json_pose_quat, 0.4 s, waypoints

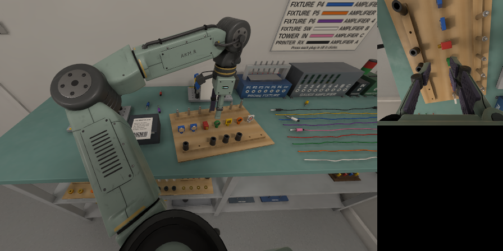R 608 -226 127, 0 0 -100, 97 -23 0, 38. Base. Camera 235 -20 452, 69 -18 -70, -25 -97 0
{"arm": {"position": [0.608, -0.226, 0.127], "rotation": [0.000, -0.785, -0.619, -0.003], "gripper": 0.038}, "base": [0.000, 0.000, 0.000]}

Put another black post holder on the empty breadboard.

{"arm": {"position": [0.533, -0.303, 0.077], "rotation": [0.000, -0.719, -0.695, -0.002]}}
